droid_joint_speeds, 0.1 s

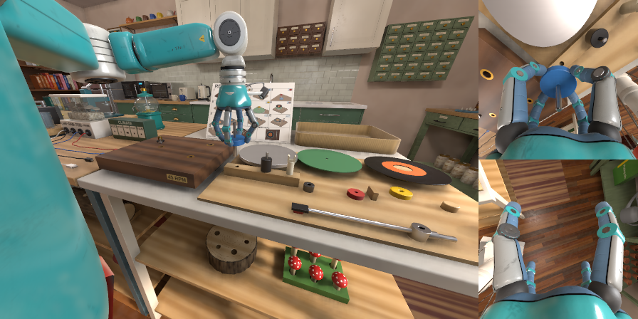R joints 39 78 -14 128 -110 99 -11, 437 -390 215, 47 -12 -87, -47 -87 -14, 126, tips 0 -73 123, 72 0 123, 0 72 123, -72 0 123. L joints 46 76 -37 115 -95 96 -15, 411 371 114, 3 1 -100, 48 -88 1, 51, tips 0 32 123, 32 0 123, 0 -32 123, -32 0 123. Torso joints 420. Base. Head 47 23. Camera 140 67 227, 63 67 -39, 73 -69 0

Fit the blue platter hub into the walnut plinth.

[-0.01, 0.01, 0.02, 0.01, 0.01, 0.00, 0.01, 0.00, 0.000, 0.000, 0.000, 0.000, 0.000, 0.000, 0.000, 0.000, 0.000, 0.000, 0.000, 0.000, -0.01, 0.01, 0.01, 0.02, 0.00, 0.00, 0.01, 0.72, 0.000, 0.000, 0.000, 0.000, 0.000, 0.000, 0.000, 0.000, 0.000, 0.000, 0.000, 0.000, 0.000, 0.000, 0.000, 0.00, 0.00, 0.00]
